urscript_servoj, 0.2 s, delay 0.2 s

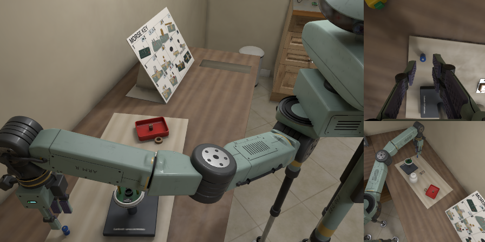R joints -44 106 83 46 82 106 -3, 845 227 86, 0 -1 -100, -1 -100 1, 30. Torso joints 570. Base. Camera 553 578 664, 0 -77 -63, -100 0 0
servoj([-0.7721, 1.8448, 1.4502, 0.7983, 1.4393, 1.8445, -0.0490])
rq_move(191)
set_torso([0.570])
set_base([0.000, 0.000, 0.0000])

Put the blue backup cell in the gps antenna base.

servoj([-0.7731, 1.8265, 1.4639, 0.8030, 1.4546, 1.8218, -0.0461])
